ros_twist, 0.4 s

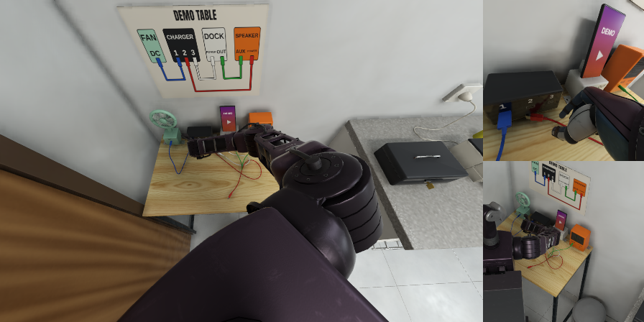R 562 -233 888, 40 10 -91, 8 -99 -8, 9, tips 12 24 105, 13 55 106, 5 37 62, -8 34 56, -18 33 50. Base. Head -42 60. Camera 100 -47 1559, 37 -33 -87, -68 -74 0

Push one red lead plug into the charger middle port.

twist: {linear: {x: 0.012, y: -0.015, z: -0.021}, angular: {x: -0.07, y: -0.02, z: -0.02}}
gripper: {position: 0.009}
thumb: {thumb_x: 0.000, thumb_y: 0.000, thumb_z: 0.000}
index: {index_x: 0.000, index_y: 0.000, index_z: 0.000}
middle: {middle_x: 0.000, middle_y: 0.000, middle_z: 0.000}
ring: {ring_x: 0.000, ring_y: 0.000, ring_z: 0.000}
little: {little_x: 0.000, little_y: 0.000, little_z: 0.000}
cmd_vel: {linear: {x: 0.000, y: 0.000}, angular: {z: 0.000}}
head: {pan: 0.00, tilt: 0.00}
